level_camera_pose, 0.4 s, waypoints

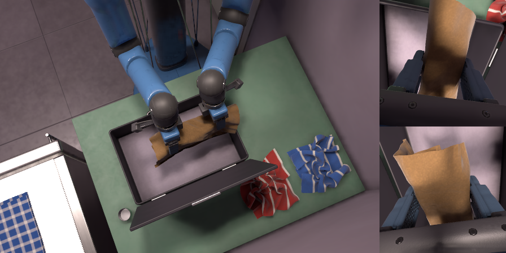R -65 1128 216, 2 97 -22, -38 21 90, 72. L 90 1128 289, 13 97 -19, 38 -22 -90, 55. Base. Camera 1339, 0 97 22, 100 0 0
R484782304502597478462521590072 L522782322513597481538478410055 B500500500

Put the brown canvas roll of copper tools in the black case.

R479785302500598479462519591066 L518785321512598484537480409049
